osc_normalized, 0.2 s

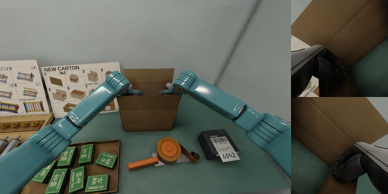R 607 -124 137, 0 1 -100, 100 3 0, 11, tips 16 34 124, 21 59 126, 4 61 126. L 601 86 137, -1 -1 -100, -100 -2 1, 11, tips 15 -34 125, 21 -59 126, 4 -60 126. Base. Head 0 44. Camera 156 0 591, 72 0 -69, 0 -100 0

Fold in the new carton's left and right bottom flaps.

[-0.001, 0.000, -0.002, -0.006, 0.000, 0.004, 0.75, 0.000, 0.000, 0.000, 0.000, 0.000, 0.000, 0.000, 0.000, 0.000, 0.003, -0.001, 0.001, 0.000, 0.000, 0.000, 0.77, 0.000, 0.000, 0.000, 0.000, 0.000, 0.000, -0.006, -0.003, 0.000, 0.000, 0.000, 0.000, 0.000, 0.000]
